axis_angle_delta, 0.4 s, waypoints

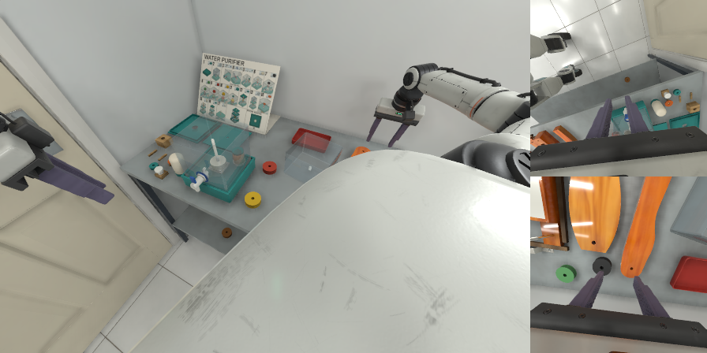R 180 -804 104, 5 -20 -98, 97 25 0, 68. L 526 -13 260, 0 -26 -97, 100 3 -1, 30. Base. Head -49 49. Camera 122 -59 570, 44 -50 -75, -75 -66 0

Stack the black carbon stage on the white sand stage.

right position: -4.6 -3.1 -3.5; rotation: -0.98 -0.01 -0.20 0.3
left position: 0.0 0.0 0.0
